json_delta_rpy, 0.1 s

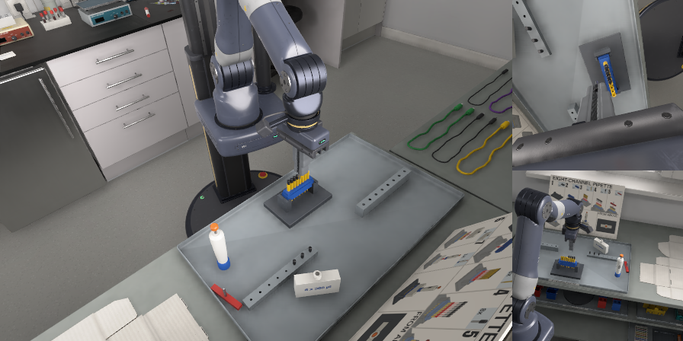R 495 -6 146, 0 -1 -100, -97 -25 0, 6. Base. Camera 990 -292 669, -69 25 -68, 41 91 -8

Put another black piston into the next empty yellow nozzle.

{"arm": {"position": {"x": -7.6, "y": 6.1, "z": -0.8}, "grip": 0.00}}
